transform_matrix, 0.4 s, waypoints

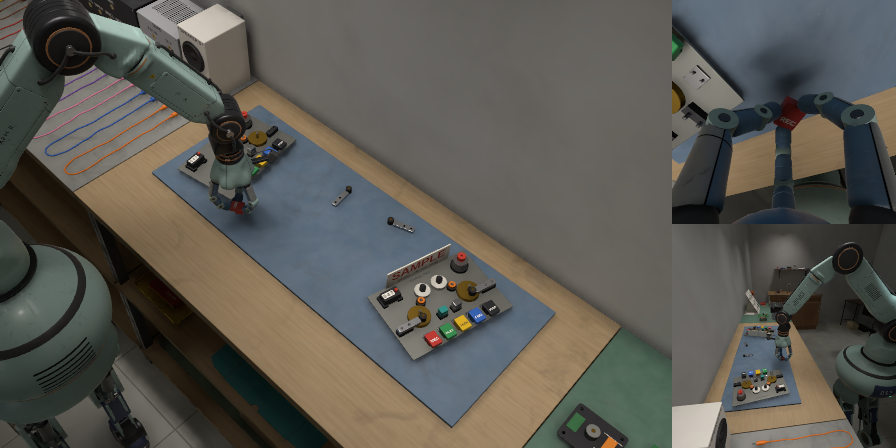R -167 -483 915, 0 -2 -100, -57 82 -2, 23, tips 0 -12 145, 22 12 146, -19 10 146. Base. Camera -1022 117 2085, 43 -47 -77, -72 -69 2
matrix: -0.824 -0.566 0.005 -0.167 -0.566 0.824 -0.017 -0.483 0.006 -0.017 -1.000 0.915; gripper: 0.023; thumb: 0.000 -0.012 0.145; index: 0.022 0.012 0.146; middle: -0.019 0.010 0.146
base: 0.000 0.000 0.000

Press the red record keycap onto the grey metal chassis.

matrix: -0.221 -0.975 0.004 -0.152 -0.975 0.221 -0.031 -0.497 0.029 -0.010 -1.000 0.934; gripper: 0.008; thumb: 0.000 -0.005 0.141; index: 0.010 0.006 0.140; middle: -0.007 0.004 0.140
